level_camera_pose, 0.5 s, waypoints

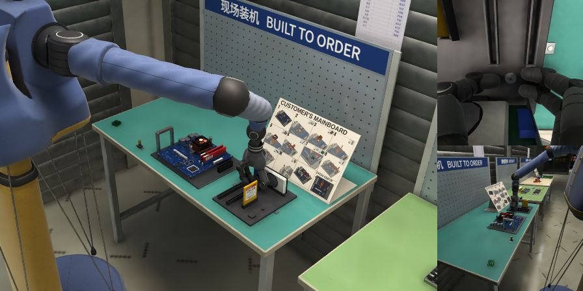R 151 1307 1722, 0 100 1, -63 -1 78, 30, tips 0 -27 158, 15 25 160, -15 25 160. Base. Camera 1309, 0 54 84, 100 -1 0
R538827681500600501437499578030t500500500i500500500m500500500 B500500500

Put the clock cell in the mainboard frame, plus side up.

R538827681500600500437500578019t500506500i500494500m500493500
